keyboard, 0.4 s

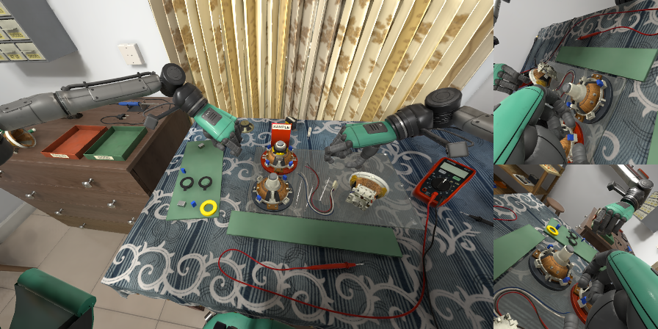R 211 367 323, -34 94 1, -94 -35 3, 22, tips 17 21 106, 17 73 108, 6 44 74, -10 40 66, -22 39 59. L -72 356 381, 19 97 16, -79 5 61, 12, tips 18 -28 106, 17 -66 107, 7 -43 74, -10 -40 66, -22 -39 60. Base. Head 18 36. Camera 474, -5 73 68, 100 6 0

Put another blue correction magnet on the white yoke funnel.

L> a86 f15 w17 i6 q6 l4
